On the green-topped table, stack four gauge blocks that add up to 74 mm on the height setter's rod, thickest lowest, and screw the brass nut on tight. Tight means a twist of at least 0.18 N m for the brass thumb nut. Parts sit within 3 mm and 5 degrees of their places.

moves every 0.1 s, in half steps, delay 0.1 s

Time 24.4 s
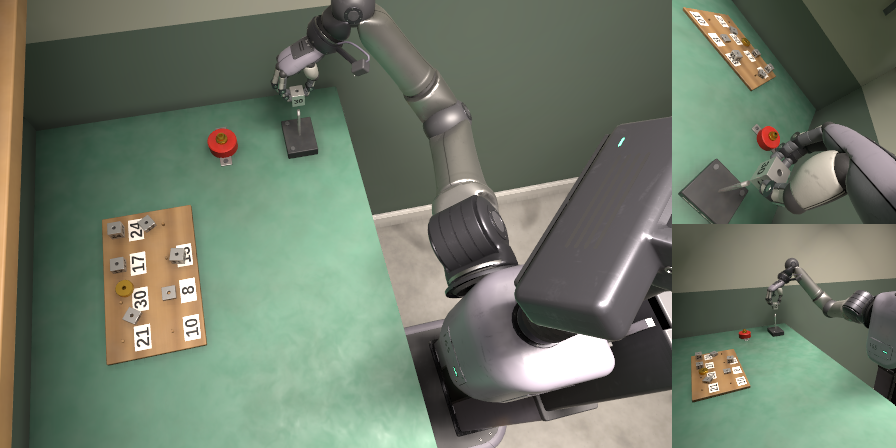C565 R492685402500600499402500478019t513524604i520555605m506555605r491537547e564693394

hold
hold
R502510496498500501500
R505520496
R505528496497502502500
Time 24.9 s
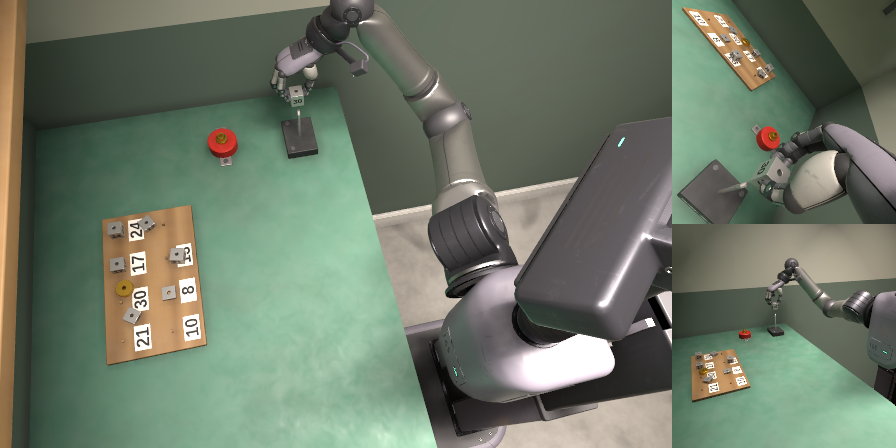C565 R492685402500600499402500478019t513524604i520555605m506555605r491537547e564693393

R503530498
R500530497t503516495m499492497
R500532497
R500536497
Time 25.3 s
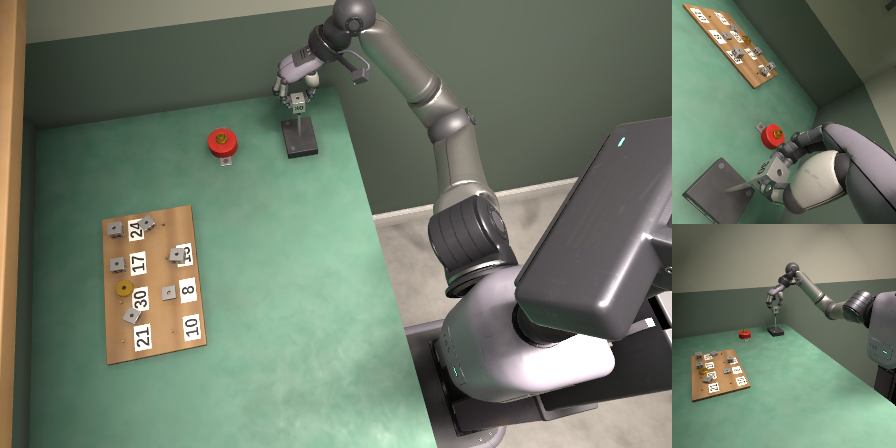C565 R493691402499600498402499479019t513524604i520555605m506555605r491537547e567696392

R500538497
R500528497
R500516497
hold
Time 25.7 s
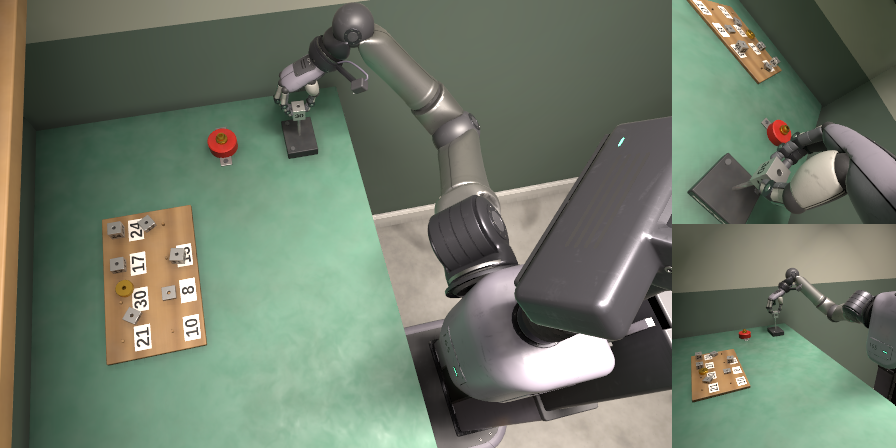C565 R493696402499600498402499479019t514523604i520555605m505555605r491537547e570699391

hold
hold
R498510497
R498524497501498502500
